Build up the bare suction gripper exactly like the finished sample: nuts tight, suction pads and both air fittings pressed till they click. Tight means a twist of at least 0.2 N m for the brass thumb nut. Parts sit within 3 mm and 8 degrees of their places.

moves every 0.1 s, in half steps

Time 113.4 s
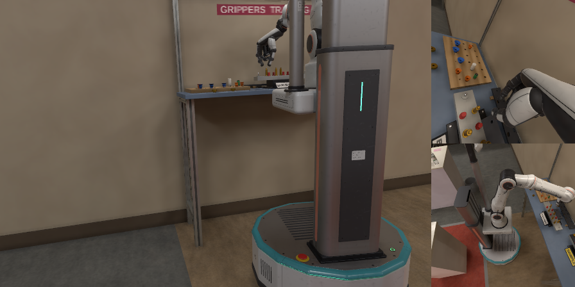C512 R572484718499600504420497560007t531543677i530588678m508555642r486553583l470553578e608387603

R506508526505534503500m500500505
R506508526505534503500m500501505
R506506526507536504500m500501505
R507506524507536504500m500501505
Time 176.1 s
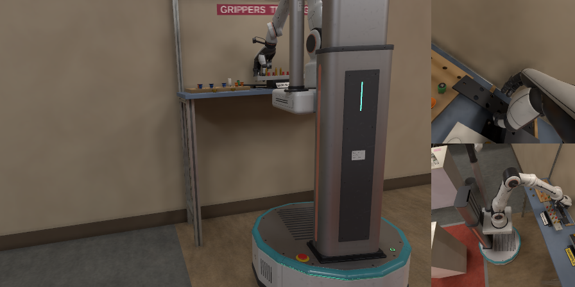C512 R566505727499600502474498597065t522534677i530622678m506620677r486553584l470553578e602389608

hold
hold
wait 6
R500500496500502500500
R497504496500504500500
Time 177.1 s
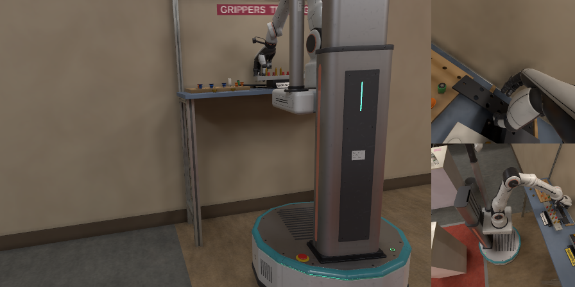C512 R566505726499600502475498597067t522534677i530622678m506623678r486553584l470553578e602389608

R496506498503506499500
R495508497503506499500
R497508496
R499510497
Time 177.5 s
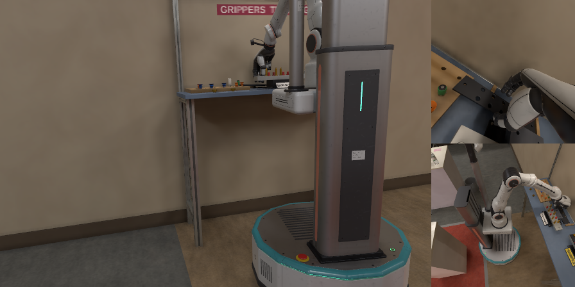C512 R565507726499600503478497598067t522534677i530622678m506623678r486553584l470553578e601389608

R501510498502500501500
R501510498
R504510497
R501510498
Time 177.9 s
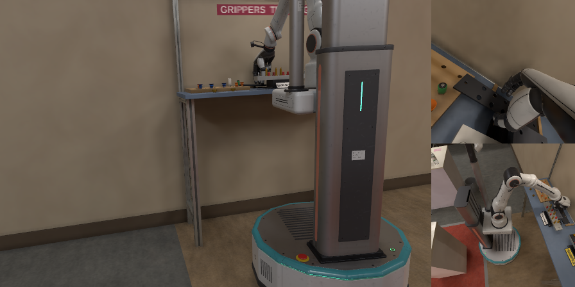C512 R565510726499600503478496597067t522534677i530622678m506623678r486553584l470553578e600390610

R501508498
R501508498
R503510499
R501510498
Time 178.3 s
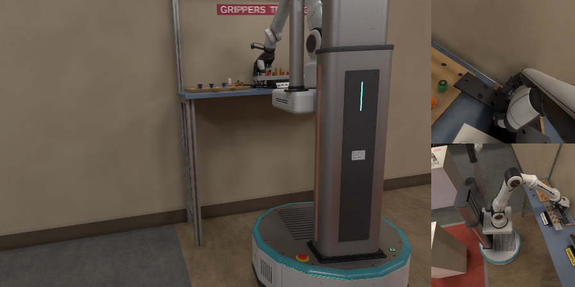C512 R565512726499600503478496597067t522534677i530622678m506623678r486553584l470553578e600390611

R501506498
R501498498t499500500
hold
hold
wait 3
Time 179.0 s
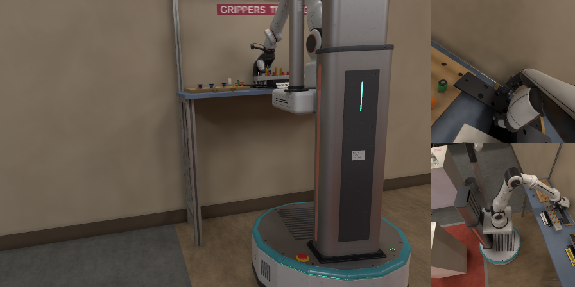C512 R565513726499600503478497597066t521535677i530622678m506623678r486553584l470553578e600390611

Rt500488500
Rt500482499
Rt501482499
Rt502490499
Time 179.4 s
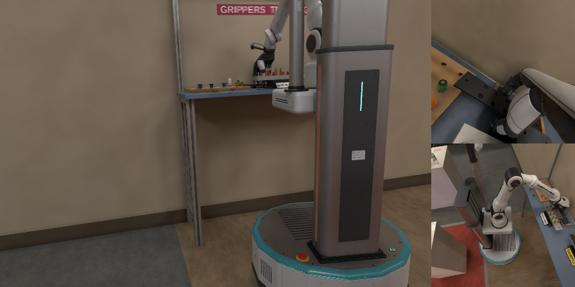C512 R565513726499600503478496597084t521517676i530622678m506623678r486553584l470553578e600390611

Rt500503500
Rt500509501
Rt499510501
hold
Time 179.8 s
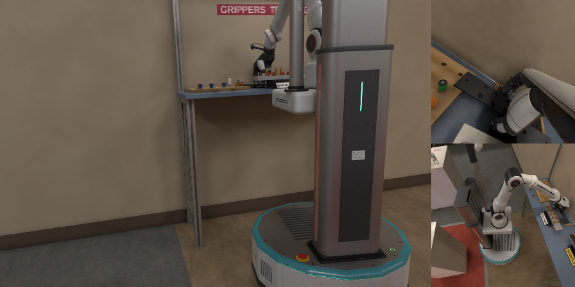C512 R565512726499600503478496597076t522525677i530622678m506623678r486553584l470553578e600390611

Rt499507500
Rt499508500
Rt499507499
hold
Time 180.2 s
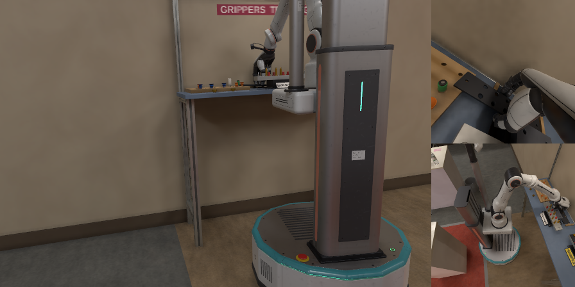C512 R565513726499600503478496597068t521533676i530622678m506623678r486553584l470553578e600390611

Rt500502500
R502500501497500501500t502501500
R500502504495498502500
R499504506t502501500
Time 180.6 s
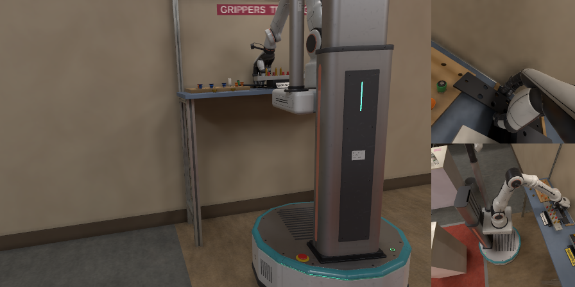C512 R564513727498600501477499597067t522534676i530622678m506622678r486553584l470553578e600391612

R499504506499500502500
R501498498500500500500m500500499
Rm500502499
R502500496500500500500t501501500m499503499
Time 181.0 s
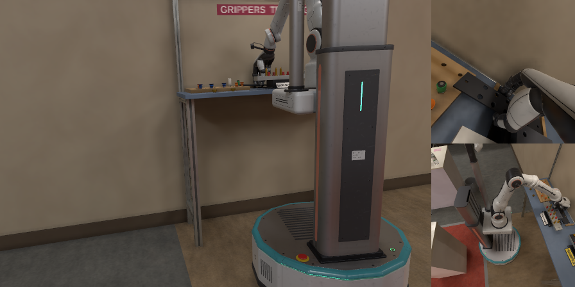C512 R564513727498600501477499597066t523534676i530622678m506621678r486553584l470553578e600391613

Rm499504499
Rt500501500
Rm500503500
Rm500502501
R499496497501500503500t499500500m500501502
R497494494501498503500m501499502
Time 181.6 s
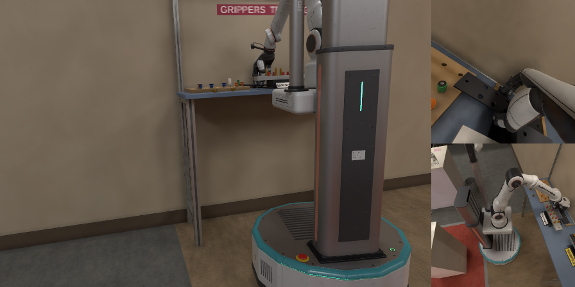C512 R564513727498600501477499597067t522535676i530622678m505625678r486553584l470553578e600391612

R499494493m501497501
R500496496t501500500m500498500
Rm500499499
hold
Rt500501500m500500499
Rt499498501
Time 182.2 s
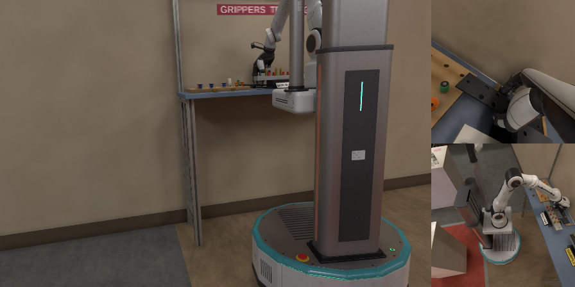C512 R564512726497600501476498597067t522534677i530622678m506622678r486553584l470553578e600390612

hold
Rt499497500
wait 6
Rt500511500
hold
hold
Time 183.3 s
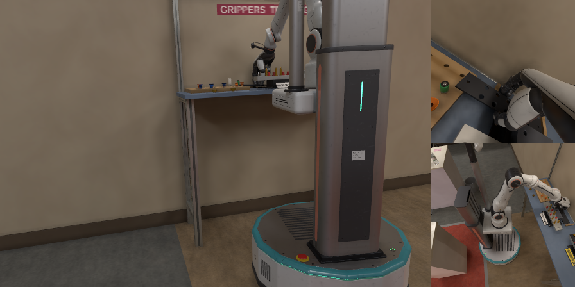C512 R564512726497600501476498597061t522539677i530622678m506622678r486553584l470553578e600390612

Rt499506500
Rt499503500
Rt499505499
Rt500504498
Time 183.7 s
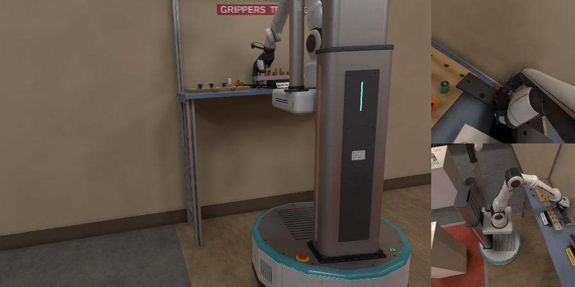C512 R564512726497600501476498597057t521544677i530622678m506623678r486553584l470553578e600390612

Rt500501498
Rt500499499
Rt501500498m500498500
Rt502503498
Rt501501500m499497500
Rt501503501
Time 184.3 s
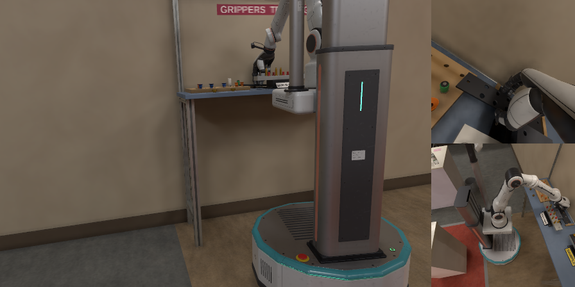C512 R564512726497600501476498597056t522545674i530622678m506622678r486553584l470553578e600390612

R502500496t501505501m499497500
R502504496t502507501m500497500
R501506498t502507500m501497500
R501498498m502497500
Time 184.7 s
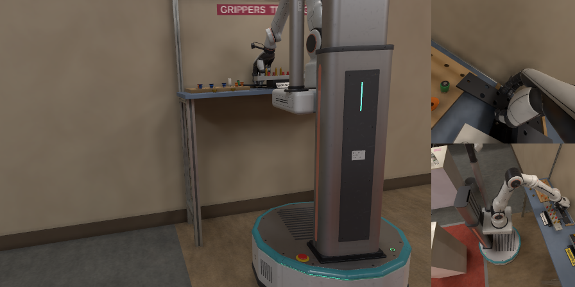C512 R564512726497600501476498597055t522546677i530622678m505622678r486553584l470553578e600390612

Rt501506498
hold
hold
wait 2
Rt499497501m499499500
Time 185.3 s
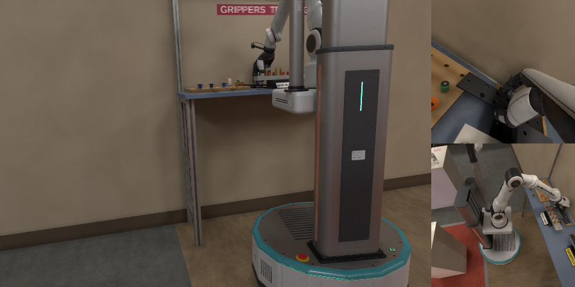C512 R564512726497600501476498597055t523546676i530623678m507623678r486553584l470553578e600390611

Rt498491500m498499499
Rt497486499i500499500m498498499
Rt498490499m498497499
Rt500500499m499497499
